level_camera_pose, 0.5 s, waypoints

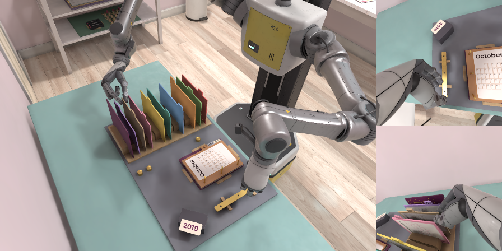R -238 722 768, 44 57 -69, -84 0 -54, 0, tips 17 41 134, 18 58 136, 7 47 80, -11 44 71. L 203 759 471, 24 83 50, 34 -56 76, 32, tips 15 -27 134, 25 -75 135, 7 -75 135, -11 -44 71. Base. Camera 853, 0 75 67, 100 -1 0
R441680442544557431416500446000t500500500i500500500m500500500r500500500 L551690368524583550534444576032t500500500i500500500m500500500r500500500 B500500500

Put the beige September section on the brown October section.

R440674442t506545473i509457472m500500494r500500495 Lm500499500
